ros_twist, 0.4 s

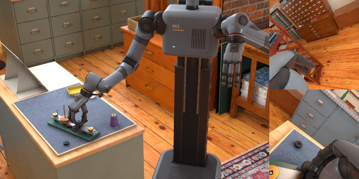R 474 -500 83, 0 0 -100, 73 -69 0, 21, tips 17 29 124, 25 66 124, 6 65 124, -13 42 57. L 565 219 443, 0 1 -100, -100 1 0, 96, tips 17 13 122, 29 -106 123, 6 -107 125, -18 -107 121. Base. Camera 1977 253 1094, -85 -26 -45, -27 96 -3

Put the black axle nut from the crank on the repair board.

right_twist: {linear: {x: 0.003, y: -0.001, z: 0.000}, angular: {x: -0.01, y: -0.01, z: -2.08}}
right_gripper: {position: 0.023}
right_thumb: {thumb_x: 0.000, thumb_y: -0.003, thumb_z: 0.001}
right_index: {index_x: 0.000, index_y: 0.004, index_z: 0.001}
right_middle: {middle_x: 0.000, middle_y: 0.003, middle_z: 0.001}
right_ring: {ring_x: 0.000, ring_y: 0.000, ring_z: 0.000}
left_twist: {linear: {x: 0.000, y: 0.000, z: 0.000}, angular: {x: 0.00, y: 0.00, z: 0.00}}
left_gripper: {position: 0.096}
left_thumb: {thumb_x: 0.000, thumb_y: 0.000, thumb_z: 0.000}
left_index: {index_x: 0.000, index_y: 0.000, index_z: 0.000}
left_middle: {middle_x: 0.000, middle_y: 0.000, middle_z: 0.000}
left_ring: {ring_x: 0.000, ring_y: 0.000, ring_z: 0.000}
cmd_vel: {linear: {x: 0.000, y: 0.000}, angular: {z: 0.000}}
